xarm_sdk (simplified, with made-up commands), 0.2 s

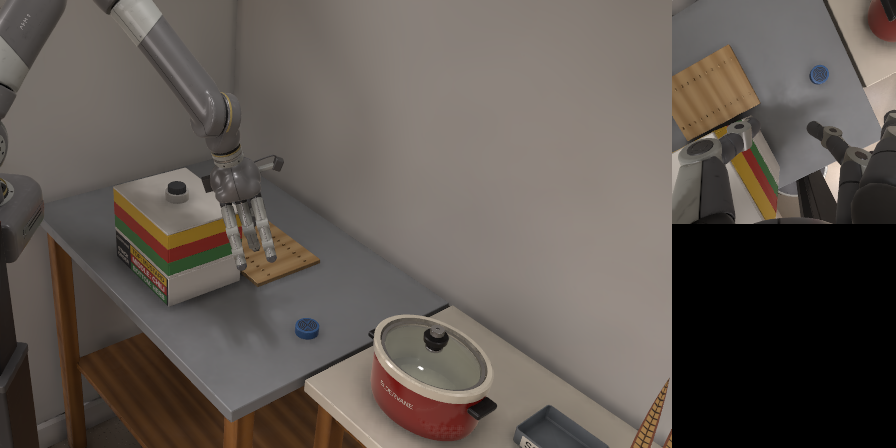R 210 -507 203, 9 -29 -95, -98 -20 -3, 63, tips 0 -45 176, 30 125 156, 0 42 178, -30 124 157. Base. Camera -1216 -614 1085, 86 -4 -51, 1 -99 10
arm.set_servo_cartesian([209.7, -507.2, 203.3, -178.1, -17.4, -79.3])
arm.set_gripper_position(354)
arm.move_thumb(0.0, -44.6, 176.2)
arm.move_index(30.3, 125.1, 156.4)
arm.move_middle(0.0, 42.2, 178.3)
arm.move_ring(-30.3, 124.2, 157.0)
base.move(0.0, 0.0, 0.0)

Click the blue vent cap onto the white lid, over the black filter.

arm.set_servo_cartesian([189.2, -547.1, 173.2, -179.6, -18.8, -80.4])
arm.set_gripper_position(358)
arm.move_thumb(0.0, -45.2, 176.3)
arm.move_index(30.3, 125.2, 156.3)
arm.move_middle(0.0, 42.6, 178.4)
arm.move_ring(-30.3, 123.9, 157.1)
